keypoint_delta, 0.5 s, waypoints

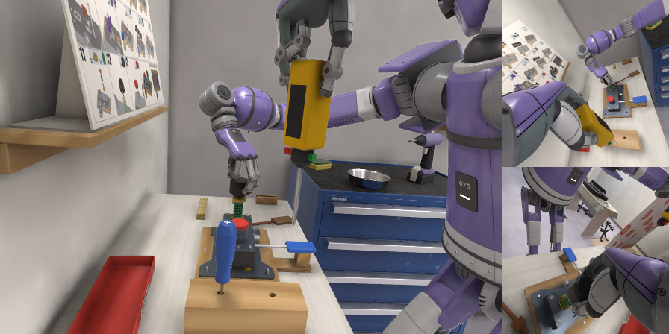R -5 243 720, 0 100 0, 64 0 -77, 44, tips 16 16 124, 24 75 125, 7 75 125, -11 43 56. L 72 -5 400, 1 100 -2, 56 -2 -83, 35, tips 17 -19 124, 25 -70 126, 7 -69 125, -10 -43 56. Base. Camera 403, 2 26 96, 100 -9 0

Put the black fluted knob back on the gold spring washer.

R500501498551500501448500503t502522496i498488498m500490498r500500500 L500499500492500513509500487t505455482i496524492m498520491r500500500 B500500500
